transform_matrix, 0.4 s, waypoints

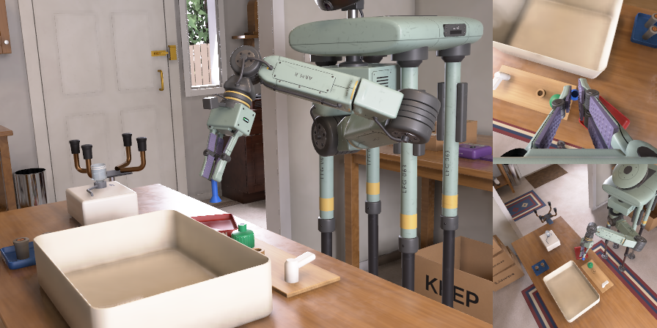R 688 32 165, 50 5 -86, 8 -100 0, 11. Base. Camera 1446 932 426, -67 -71 -20, -72 69 -5
matrix: 0.860 0.085 0.503 0.688 0.071 -0.996 0.047 0.032 0.505 -0.005 -0.863 0.165; gripper: 0.011
base: 0.000 0.000 0.000

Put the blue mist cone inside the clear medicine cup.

matrix: 0.848 -0.203 0.489 0.688 -0.177 -0.979 -0.099 -0.118 0.499 -0.002 -0.866 0.198; gripper: 0.009
